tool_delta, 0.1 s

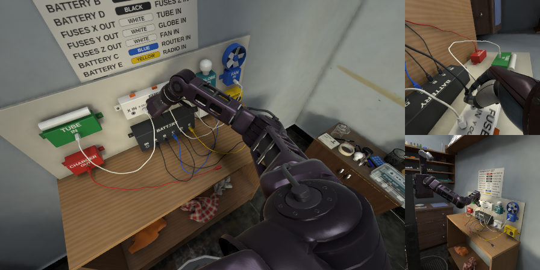R -160 473 498, -18 77 61, -83 21 -51, 2, tips 13 28 105, 13 49 106, 6 37 56, -8 35 50, -18 35 45. Base. Head -37 50. Camera 1499, 0 77 64, 100 0 0

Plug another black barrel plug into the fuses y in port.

R486500509501500501498t501507498i501494498m500500500r500500500l501500499 B500500500
